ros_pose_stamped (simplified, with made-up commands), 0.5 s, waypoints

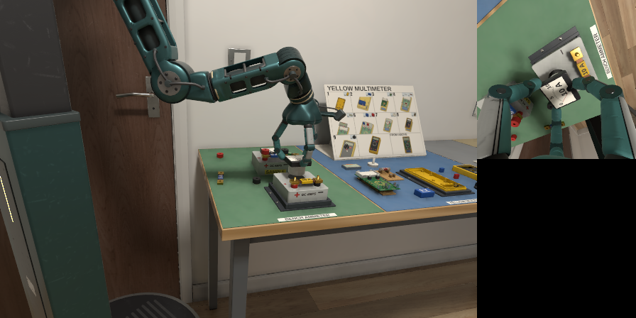R 380 -330 108, 1 0 -100, -99 16 -1, 59, tips 0 -37 152, 33 19 152, -34 20 152. Base. Camera -276 -637 352, 74 58 -34, 62 -78 3
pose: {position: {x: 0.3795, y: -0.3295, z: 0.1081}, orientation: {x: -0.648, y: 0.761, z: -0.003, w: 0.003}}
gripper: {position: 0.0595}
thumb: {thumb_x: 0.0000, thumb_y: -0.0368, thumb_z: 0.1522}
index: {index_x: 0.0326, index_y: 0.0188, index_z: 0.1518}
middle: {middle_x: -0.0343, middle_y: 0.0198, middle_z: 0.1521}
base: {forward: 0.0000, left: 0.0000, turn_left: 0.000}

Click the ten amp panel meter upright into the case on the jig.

pose: {position: {x: 0.3795, y: -0.3295, z: 0.1041}, orientation: {x: -0.649, y: 0.761, z: -0.002, w: 0.002}}
gripper: {position: 0.0446}
thumb: {thumb_x: 0.0000, thumb_y: -0.0114, thumb_z: 0.1428}
index: {index_x: 0.0027, index_y: 0.0039, index_z: 0.1380}
middle: {middle_x: -0.0043, middle_y: 0.0008, middle_z: 0.1381}
